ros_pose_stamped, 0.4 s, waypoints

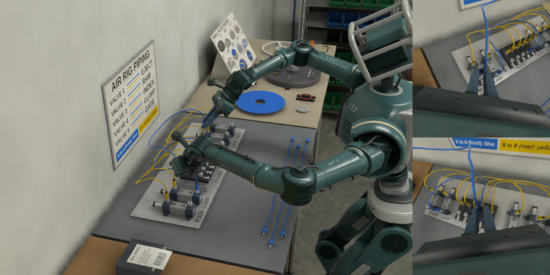R 634 -16 208, 58 29 -76, 45 -89 0, 12. L 626 302 201, 49 -41 -77, -65 -76 0, 12. Base. Camera 146 1530 1129, 26 -81 -52, -96 -29 -2
right_pose: {position: {x: 0.6336, y: -0.0157, z: 0.2077}, orientation: {x: -0.913, y: -0.219, z: -0.334, w: 0.080}}
right_gripper: {position: 0.0115}
left_pose: {position: {x: 0.6257, y: 0.3018, z: 0.2006}, orientation: {x: 0.883, y: -0.325, z: 0.319, w: 0.117}}
left_gripper: {position: 0.0115}
base: {forward: 0.0000, left: 0.0000, turn_left: 0.000}

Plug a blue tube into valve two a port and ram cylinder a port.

right_pose: {position: {x: 0.6207, y: 0.0655, z: 0.1742}, orientation: {x: -0.918, y: -0.200, z: -0.335, w: 0.074}}
right_gripper: {position: 0.0000}
left_pose: {position: {x: 0.6101, y: 0.2870, z: 0.1693}, orientation: {x: 0.882, y: -0.328, z: 0.318, w: 0.119}}
left_gripper: {position: 0.0000}
base: {forward: -0.0006, left: 0.0003, turn_left: 0.000}
